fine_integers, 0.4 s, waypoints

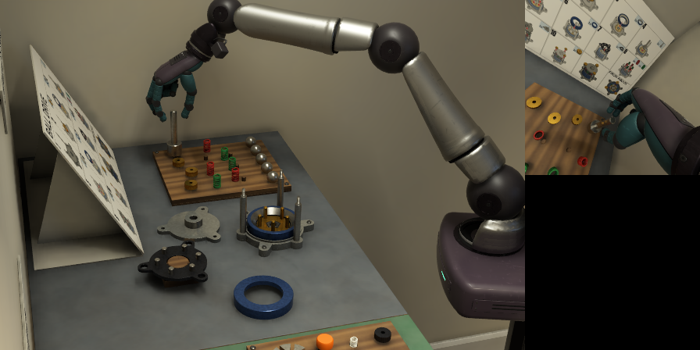R 725 -150 102, 0 0 -100, 97 26 0, 31, tips 15 24 124, 23 70 126, 6 71 126, -10 40 66, -21 39 60. Base. Camera 454 1466 844, 4 -88 -48, -100 -6 3
72524,-15035,10198,19101,24900,-35,3141,1532,2379,12391,2342,6988,12581,609,7051,12571,-1000,4033,6650,-2099,3934,5992,0,0,0

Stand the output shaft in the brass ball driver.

72519,-15002,9272,19092,24896,-28,3181,1544,2349,12397,2340,7002,12593,606,7064,12576,-1011,4052,6577,-2068,3935,6004,7,11,0
